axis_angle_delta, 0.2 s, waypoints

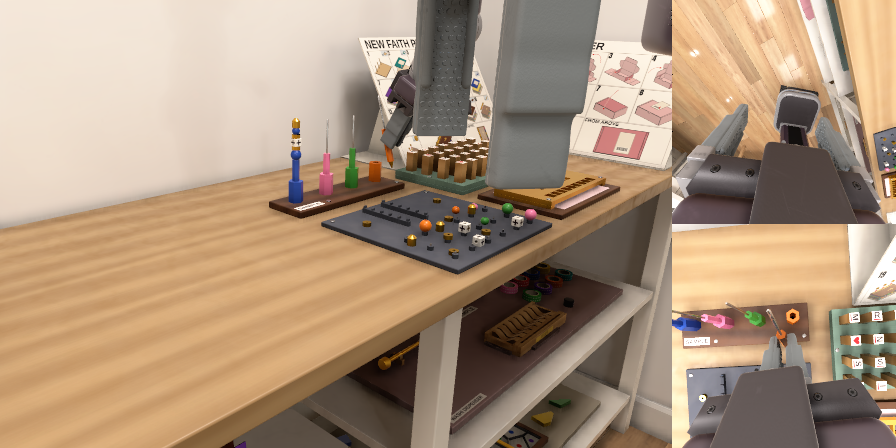R 311 -574 96, 31 -38 -87, -73 -68 4, 11. L 470 198 254, 0 0 -100, 0 -100 0, 94. Base. Camera 576 457 303, -15 -93 -33, -99 15 3

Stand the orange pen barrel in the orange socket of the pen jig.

right position: 0.3 -1.8 0.4; rotation: -0.45 -0.62 0.64 9.3; gripper: 0.8
left position: 0.0 0.0 0.0; rotation: -0.44 -0.90 0.01 0.1
base: 0.0 0.0 0.0
